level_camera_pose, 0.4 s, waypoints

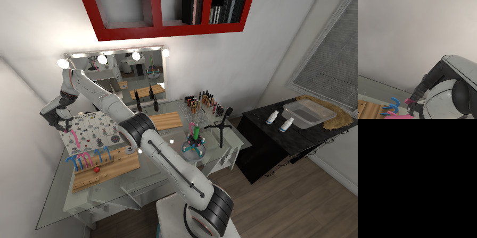R -607 484 430, -5 99 -16, -98 -8 -18, 0, tips 23 57 175, 27 77 178, 9 64 89, -14 61 80, -31 60 72. Base. Camera 873, 0 69 72, 100 0 0
R348621357495599484402492482000t500500500i500500500m500500500r500500500l500500500 B500500500

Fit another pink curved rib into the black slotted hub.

R356611358492599486400492504000t506527489i501473488l501500500
